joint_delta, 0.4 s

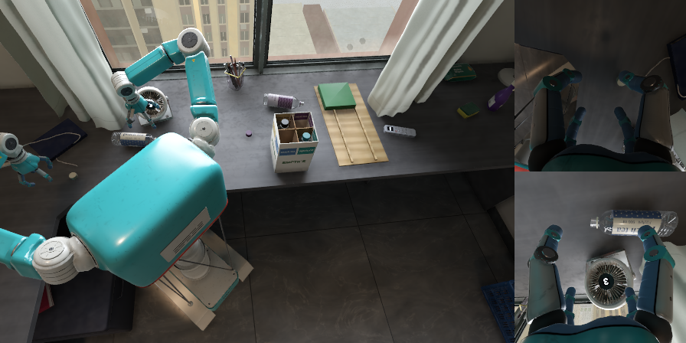R joints 109 66 -103 118 99 -75 75, 425 -254 954, 9 -14 -99, 99 -10 10, 126, tips 0 -71 123, 71 0 123, 0 71 123, -70 0 124. L joints 85 47 -74 86 -87 88 70, 520 184 919, -1 0 -100, 97 24 -1, 71, tips 0 43 123, 42 0 123, 0 -42 123, -41 0 123. Torso joints 395. Base. Camera -446 102 1930, 29 -41 -87, -77 -63 4

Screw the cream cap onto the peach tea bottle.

R475400475463451538583500t500500500i500500500m500500500r500500500 L468417473347463451568501t500500500i501500500m500499500r499500500 T501 B500500500
